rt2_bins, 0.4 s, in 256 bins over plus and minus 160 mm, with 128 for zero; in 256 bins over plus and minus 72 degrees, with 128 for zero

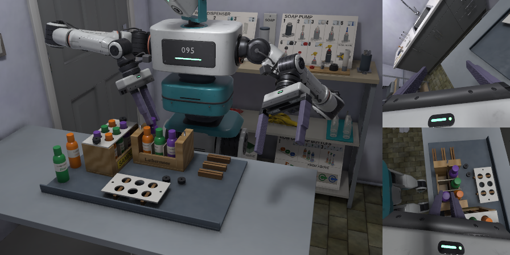R 350 -66 990, 12 42 -90, 96 -28 -1, 22. L 526 374 1054, 82 0 -57, -37 -76 -53, 128. Base. Camera 1412 439 1541, -85 -29 -45, -31 95 -2

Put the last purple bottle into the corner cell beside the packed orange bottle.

0 128 128 118 128 128 128 255 128 128 128 128 128 128 0 128 128 128
